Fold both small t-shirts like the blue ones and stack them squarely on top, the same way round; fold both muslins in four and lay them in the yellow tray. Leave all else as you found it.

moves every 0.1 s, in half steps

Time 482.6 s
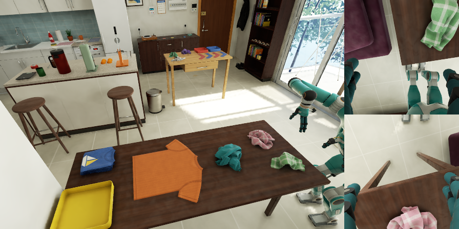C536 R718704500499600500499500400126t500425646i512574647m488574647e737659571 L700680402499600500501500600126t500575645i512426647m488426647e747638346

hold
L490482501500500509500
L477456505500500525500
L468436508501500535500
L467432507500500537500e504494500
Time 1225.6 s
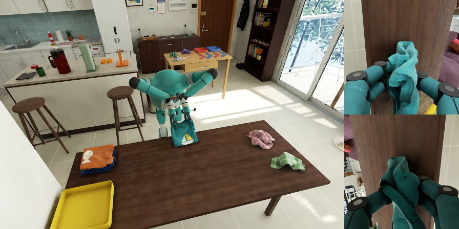C536 R496714515515568429486573567006t500491644i512513646m488513645e422637557 L524714521515569429514427433008t500514644i512489645m488490645e575638589

R503438481531500506500e479480513 L503434481530500507500
R503436481531500506500e485492506 L502436483530500507500e510492510
R502438483531502506500e494502499 L502438483530502507500t500490496e508504502
R500444491528506504500 L502446488528506504500
R500446500523510504500 L500446491524510502500
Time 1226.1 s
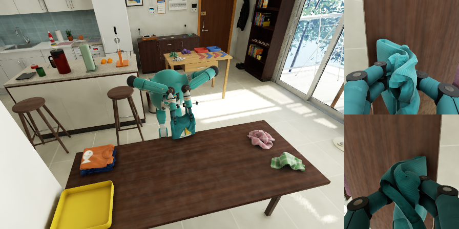C536 R496697511510586450484551585006t500491644i512513646m488514645e419635558 L525697516510586450517449416008t500514644i512489645m488490645e577635592

R499448506520512504500 L499448493521512503500
R499450506521512503500 L500450491521512503500
R498450504521512503500 L500450491521514503500
R498452504521514503500 L499450490521514503500
R500460512513522501500 L496460491515522501500
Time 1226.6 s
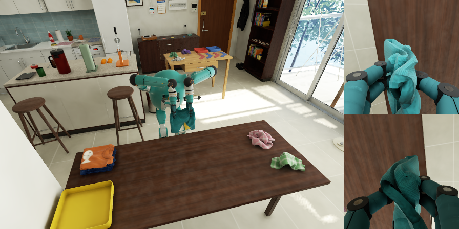C536 R496684513503595468493532594006t500491644i512513646m488514646e425632559 L524684515503595468507468406008t500514644i512488646m488489646e572634590

R500472516506530501500e520494504 L494472490507530499500
R501476519503534499500e519494503 L492478489503532499500
R501478519503534499500 L493478487503532499500
R501476519503534499500 L493478487503534499500
R501478519504534500500 L492476486503534499500
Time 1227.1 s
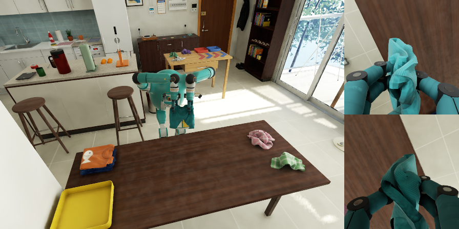C536 R496677518494596473521528594006t500491644i512513646m488514646e430630561 L522677512494596473479472406008t500514644i512488646m488489646e569635587

R499476518504534497500 L492476486503534499500
R500476521504532497500 L491478488503534499500
R498476520503532499500 L492478489503534499500
R501478519503532499500e520484513 L492478489503532499500
R501486510503520499500 L496486491503520499500
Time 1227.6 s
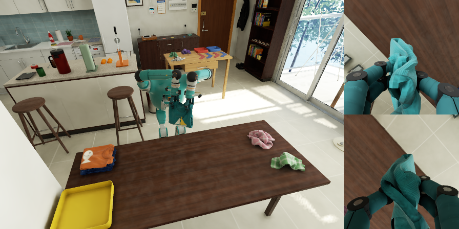C536 R496671523488597479549525583006t500491644i512513646m488514646e435626564 L520671509487597479451475417008t500514644i512488646m488489646e562637584

hold
L500500500
hold
hold
hold
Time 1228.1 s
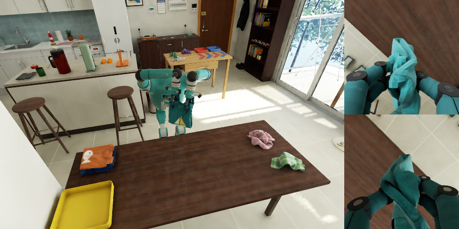C536 R496670523487597480551524582006t500491644i512513646m488514646e436626564 L520670508487597480448476418008t500514644i512488646m488490646e561637583

hold
hold
hold
hold
hold
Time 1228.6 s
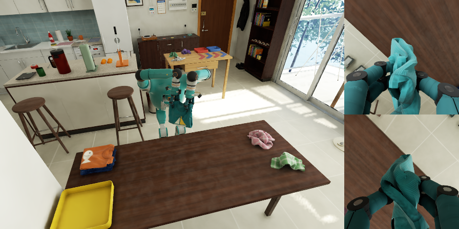C536 R496670523487597480551524582006t500491644i512513646m488514646e436626564 L520670508487597480448476418008t500514644i512488646m488490646e561637583

hold
hold
hold
hold
hold
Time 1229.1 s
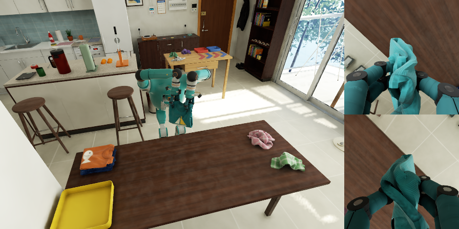C536 R496670523487597480551524582006t500491644i512513646m488514646e436626564 L520670508487597480448476418008t500514644i512488646m488490646e561637583

hold
hold
hold
hold
hold
hold
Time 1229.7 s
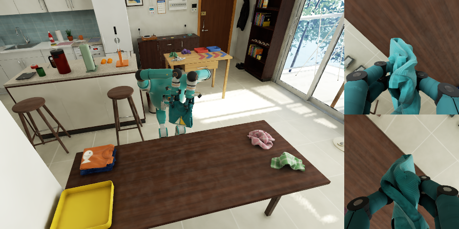C536 R496670523487597480551524582006t500491644i512513646m488514646e436626564 L520670508487597480448476418008t500514644i512488646m488490646e561637583

hold
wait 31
B502500498
B508498492
B516495482
B526491471
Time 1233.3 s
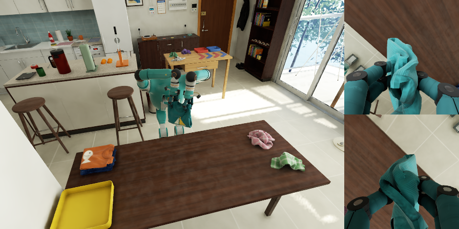C536 R492670520487597480553524581006t500491644i512513646m488514646e433626562 L516670505486597480446476419008t500514644i512488646m488490646e559637578

B535488461
B542485453
B548483446
B554481439
B558479434
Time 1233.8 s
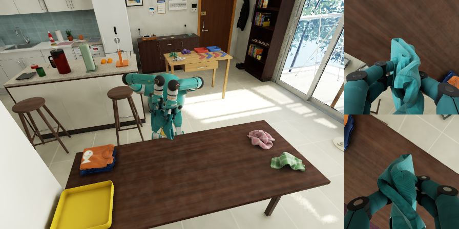C536 R461670496483597482567524570005t500491644i512513646m488514646e411626548 L482670476483597483432476430008t500514644i512488645m488490645e537637540

B562477429
B564476427
R497500501 B565476426
B564476427
B563476428
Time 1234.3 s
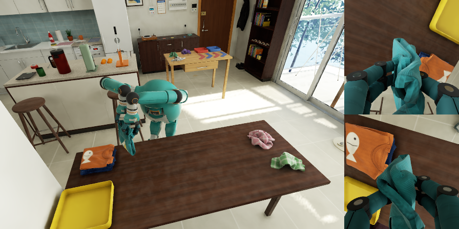C536 R409670470479597488584524549005t500491644i512513646m488514645e374626535 L423670446479597488416476451008t500514644i512488645m488490645e494637493

B560478432
B556480437
B550482443
Lt500490496 B544484450
B536487458
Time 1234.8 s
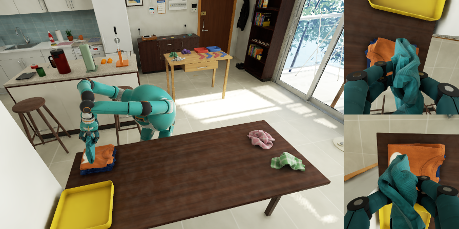C536 R360670461477597493593524529005t500491644i512513646m488514645e341626532 L368670434477597493407476472008t500514644i512488645m488490645e448637464

B528491467
B520494477
B512497487
hold
hold
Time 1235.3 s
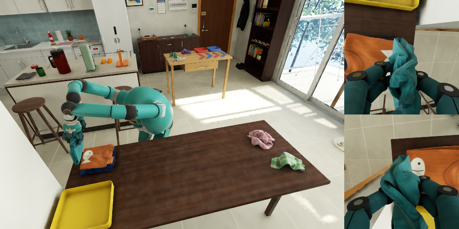C536 R344670461477597495595524522005t500491644i512513646m488513645e331626533 L350670433477597495405476479007t500514644i512488645m488490645e432637457

hold
hold
hold
hold
hold
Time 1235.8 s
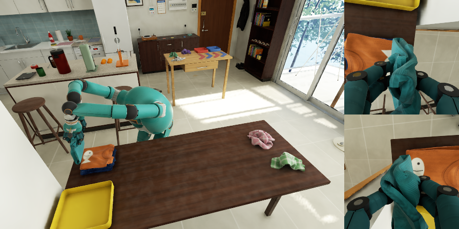C536 R344670461477597495595524522005t500491644i512513646m488513645e331626532 L351670433477597495405476479007t500514644i512488645m488490645e433637457

hold
hold
hold
hold
hold
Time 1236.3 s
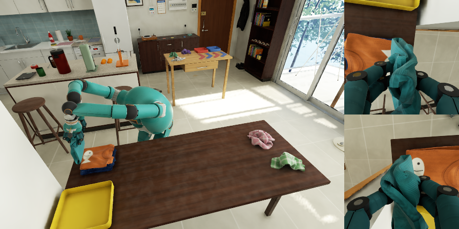C536 R344670461477597495595524522005t500491644i512513646m488513645e331626532 L351670433477597495405476479007t500514644i512488645m488490645e433637457

hold
hold
hold
hold
hold
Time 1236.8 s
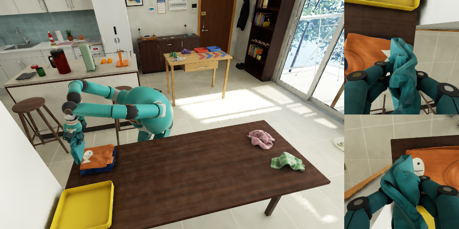C536 R344670461477597495595524522005t500491644i512513646m488513645e331626532 L351670433477597495405476479007t500514644i512488645m488490645e433637457

hold
R493516505499500502500 L493516505499500502500
R486532508500500504500 L486532508500498504500
R481540510500500504500 L483538511500498504500
R484538509500498504500 L485536510499500506500
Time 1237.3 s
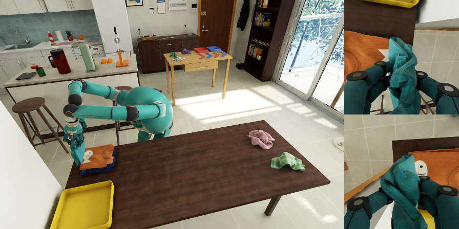C536 R342676462474596494594526522005t500491644i512513646m488513645e328627534 L348675435474596494406474478007t500514644i512488645m488490645e434639455

R492532507498498508500 L494532506498500508500
R504526505497500510500 L505526503497500510500
R510522503497500510500 L511524501497500510500
R508520502497500510500 L508522502499500511500
R504512500498500508500 L504514502m500508497
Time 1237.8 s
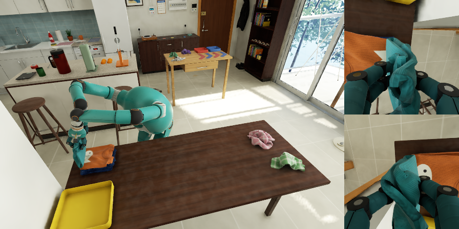C536 R342683464467594492591535522005t500491644i512513646m488513645e326628534 L348683436466594492409465479007t500514644i512489645m488490645e441642450

hold
R500500500
hold
hold
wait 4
L500500500499500502500
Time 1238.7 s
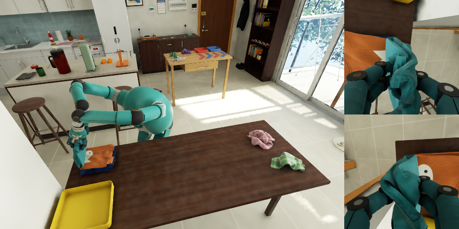C536 R342683464465593491591536522005t500491644i512513646m488513645e326628534 L348683436465594492409465479007t500514644i512489645m488490645e442642450

R502502501 L502500501
R510506503498500508500 L511506501498500508500
R520512504497500514500 L520514502497500514500
R528516504497500519500 L526518503495500518500
R528518504496500520500e518506480 L528518506494500519500
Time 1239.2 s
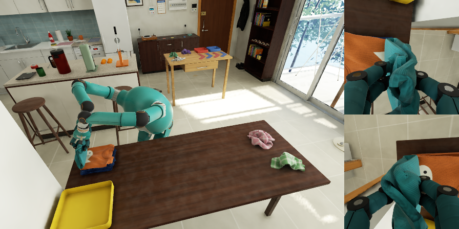C536 R345686464457590490587544521005t500491644i512513646m488513645e329627532 L352686436457590490413456480007t500514644i512489645m488490645e451643447

R535522508495500522500e522510473 L535522508495500522500
R544526508494500527500e538506468 L544526508494500527500
R551526507494500528500e555498466 L548528508495500529500
R551528507493500530500 L550530509495500529500
R544532508494500528500 L544534508494500528500
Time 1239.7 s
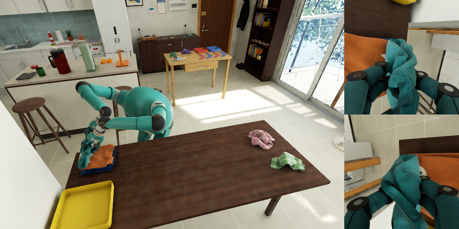C536 R356692466436576485574565518005t500491644i512513646m488513645e341628524 L362692438437576485426435482007t500514644i512489645m488490645e475648444

R539540508494500527500m500493498 L539540508494500528500
R539542508494500527500 L537542507494500528500
R539542508493500526500 L537542507494500527500
R531536506494500524500 L531538506495502522500
R525534505496500520500e558520477 L524532506494502519500
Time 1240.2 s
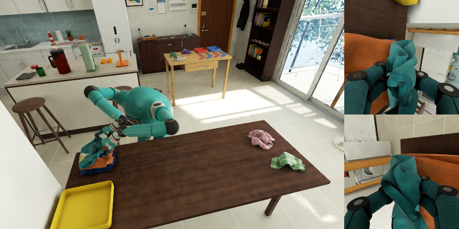C536 R366702468420557481555582513005t500490644i512513646m488513645e357633515 L372702440420557481444418487007t500514645i512489645m488490645e493658445

R521532503497500519500e562514484 L519530503495500518500
R520528502496500516500e556516485 L519530503498500517500
R512516502497500510500 L513518501498500512500
Ri500492497 L504506500
hold
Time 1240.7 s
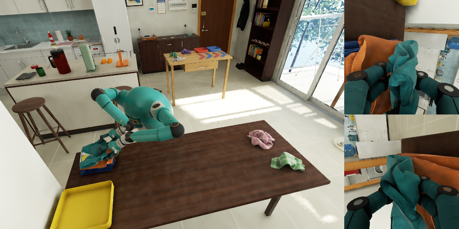C536 R369708469414547479546588511005t500490645i512513646m488513645e368636512 L376708441414547480455411489007t500514645i512489645m488491645e499664445

hold
hold
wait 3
R501502498
R506506501498500504500 L504506500499500502500
R511512501499500506500 L511512501497500505500
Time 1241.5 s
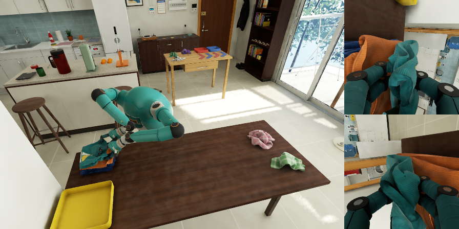C536 R370709469413546479544589510005t500490645i512513645m488513645e369637512 L376709441413546480455411490007t500514645i512489645m488491645e499665445

R512514502499500506500 L514514503498500508500
R512512502499500506500 L514512503499500506500
R512512502499500506500 L512512502500500504500
R512512502 L510510503
R510510503499500502500 L510510503499500502500
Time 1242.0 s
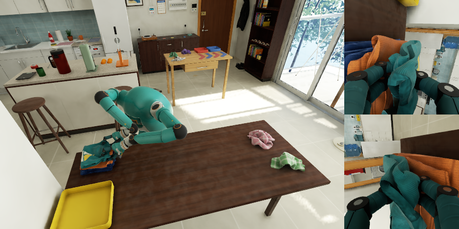C536 R373712470411541479540591510005t500490645i512513645m488513645e374641510 L379712442411542480459409490007t500514645i512489645m488491645e503668447

R510508503499500502500 L510508503498500504500e511516504
L506504501e510514503
hold
hold
hold
hold
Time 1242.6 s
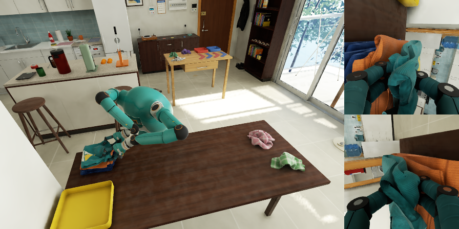C536 R374713470411541479540591509005t500490645i512513645m488513645e375642510 L381712442411540479461409491007t500514645i512489645m488491645e505670447

hold
R503500499 L503500499
R504498500t500506496i500495498m500496498 L504498500t500493497i500504499m500504499
R506496501t500497499i500502500m500502500 L506496501t500501499i500496500m500496500e507504504
R506496501t500488501i500508501m500508501 L506496501t500507500i500490501m500489501e507508504
R504496500t500487501i500509501m500509501 L504498500t500508501i500489501m500488501e505504503
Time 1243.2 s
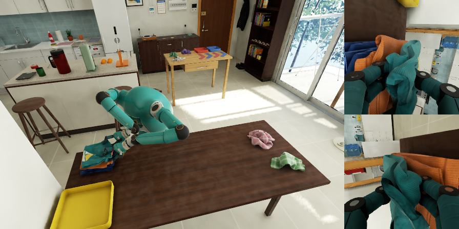C536 R375712470411541479540591509016t500484645i512517646m488517646e376641510 L382712442411540479461408491017t500518645i512484646m488484646e507671448

R502496501t500488501i500508501m500508501 L502496501t500508501i500490501m500489501e504502502
R502496501t500495501i500504501m500504501 L502494501t500504501i500496501m500495501e504504502
R502496501t500499500i500501500 Lt500501500e499502502
R500498500t500501500 L500498500m500501500
Li500501500
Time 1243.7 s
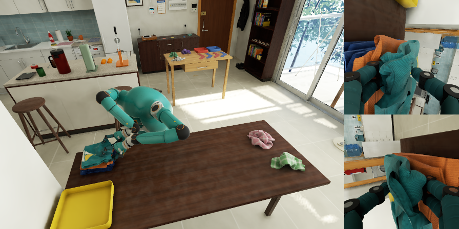C536 R375711470411541479540591510029t500476645i512522647m488523647e376641510 L382711442411540479461408491029t500523645i512477647m488477647e507671448

hold
hold
hold
hold
B496504500
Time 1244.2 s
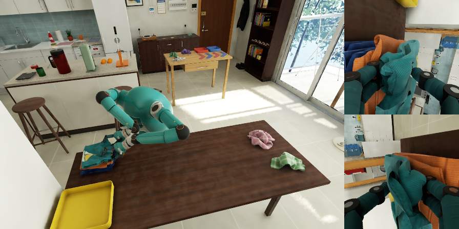C536 R375711470411541479540591509029t500477645i512522647m488523647e376641510 L382711443411540479461408491028t500523645i512478647m488478647e507671448

B490511500
L504498500 B483520499
B478525499
B477526499
B480522500
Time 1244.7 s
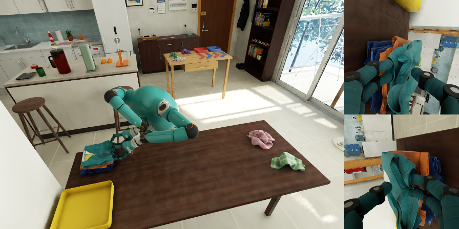C536 R391711473411541479539591509029t500477645i512522647m488523647e389641512 L397711445411540479461408491028t500523645i512478647m488478647e520671450

B487514500
hold
L494502499501500498500
hold
L500500500
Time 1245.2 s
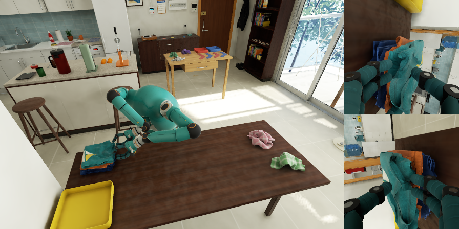C536 R393711473411541479540591509029t500477645i512522647m488523647e393641513 L399711445411541480460409491028t500523645i512478647m488478647e525671451

hold
hold
R500500500
hold
hold
hold
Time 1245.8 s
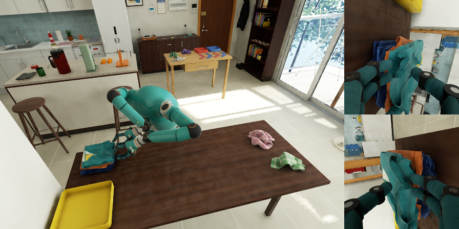C536 R393711473411541479540591509029t500477645i512522647m488523647e394641513 L400711445411541479460409491028t500523645i512478647m488478647e525671451

R500472504503500490500 L502472496503500490500
R501444507503500481500 L505444491503500481500
R500430509504500477500 L505430491505500478500
R496432511506500476500 L501432489506498476500
R478432511508500473500 L487434482507500470500
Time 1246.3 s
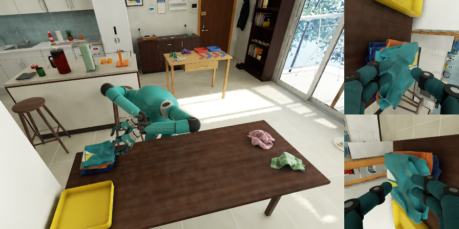C536 R393696475420557481555582513029t500477645i512522647m488522647e384631519 L401696442420557480445418487028t500523645i512478647m488478647e523661452

R461436513509502466500e415454547 L472436476509500466500
R452436512509502464500 L464436474510500465500
R454436513509500464500 L464436471509500464500e406458480
R454438513509500464500 L464436471510502462500
R457442513507500467500 L467440473508500465500
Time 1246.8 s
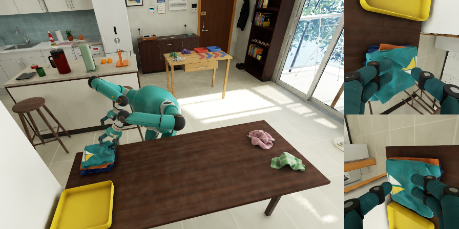C536 R382679479444581486579558519029t500477645i512522647m488522647e359622532 L392679435443581487421442482028t500523645i512478647m488478647e501651447

R472464510504500480500 L479462484504500480500
hold
R503498499
L503500499500498500500
hold
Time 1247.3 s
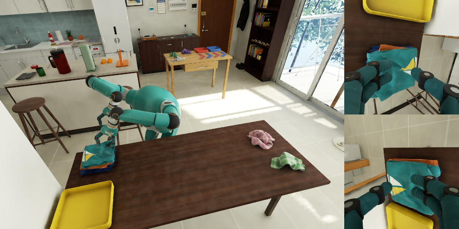C536 R379676480448585488582553520029t500477645i512522647m488522647e354622536 L390676434448585488417447480028t500523645i512478647m488478647e493648446

hold
hold
B500501501
B499503502
B497505504
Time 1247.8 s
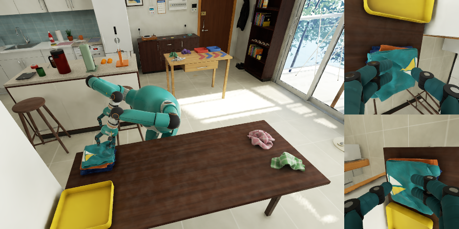C536 R380676479448585487582553520029t500477645i512522647m488522647e354622536 L391676433449585488418447480028t500523645i512478647m488478647e493648446

B496508505
B495510507
B494512508
B493514509
B493516511
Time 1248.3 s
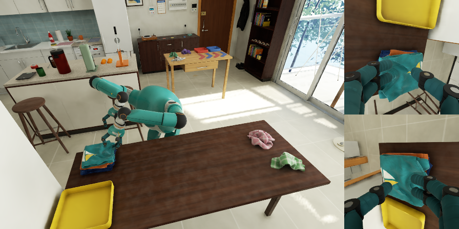C536 R390676477449585486582553522029t500477645i512522647m488522647e362622533 L403676431449585486418447477028t500523645i512478647m488478647e503648447

B492518513
B490520514
B489522515
R502500501 L502500501 B489524516
B488525517
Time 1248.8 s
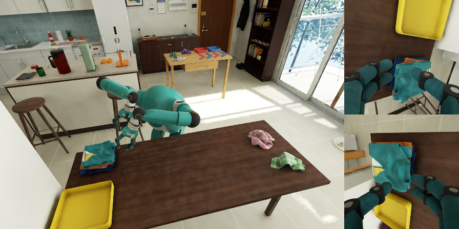C536 R409676472450585483580553527029t500477645i512522647m488522647e376622526 L424676427450585483420447473028t500523645i512478647m488478647e522648448

B487527519
B486529520
B485530521
B484531522
B483533523
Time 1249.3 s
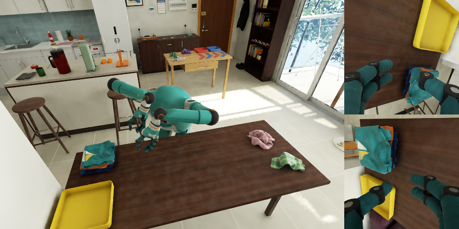C536 R435676467451585479578553533029t500477645i512522647m488522647e398622519 L453676423451585479422447467028t500523645i512478647m488478647e549648452

B483534523
B483535524
B482537525
B481537526
B481538526
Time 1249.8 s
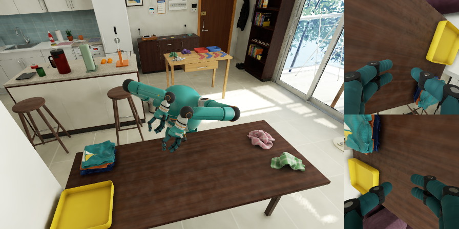C536 R467676464453585475574553540029t500477645i512522647m488522647e424622512 L489676422453585475426447459028t500523645i512478647m488478647e581648460

B481539527
B481539527
B480540528
B480540528
B480540528
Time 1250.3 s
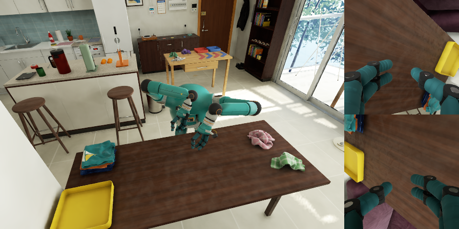C536 R502676464456585470570553548029t500477645i512522647m488522647e455622508 L529676425456585470430447452028t500523645i512478647m488478647e616648472

B480540528
B480540528
B480540528
B480540528
B480540527
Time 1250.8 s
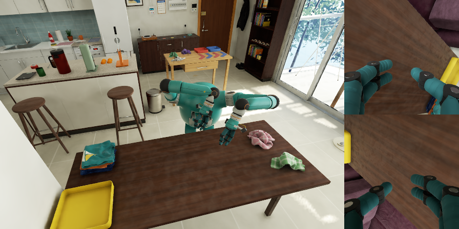C536 R537676468460585465564553555029t500477645i512522647m488522647e486622506 L568676431460585466436447445028t500523645i512478647m488478647e650648488

B480540527
B481539527
B481538526
B482537525
B482536525
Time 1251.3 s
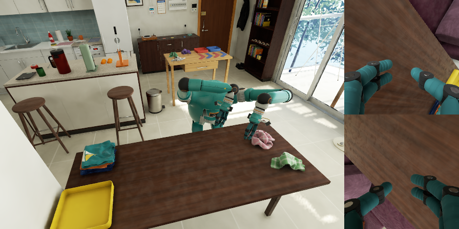C536 R570676475463585462559553561029t500477645i512522647m488522647e516622508 L604676442463585462441447439028t500523645i512478647m488478647e681648506

B482535525
B483533523
B484532522
B485531522
B486530521
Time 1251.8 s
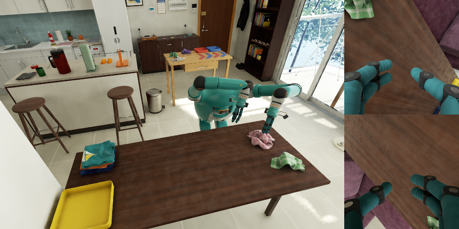C536 R598676483467585459553553566029t500477645i512522647m488522647e541622512 L635676453466585459447447434028t500523645i512478647m488478647e706648524

B486529519
B487527518
B488525517
B489523516
B489521515
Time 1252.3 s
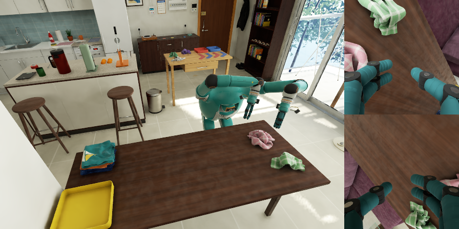C536 R619676492469585457549553569029t500477645i512522647m488522647e561622517 L658676464469585457451447431028t500523645i512478647m488478647e724648540

B490519514
B492518512
B493516510
B494513509
B494511508
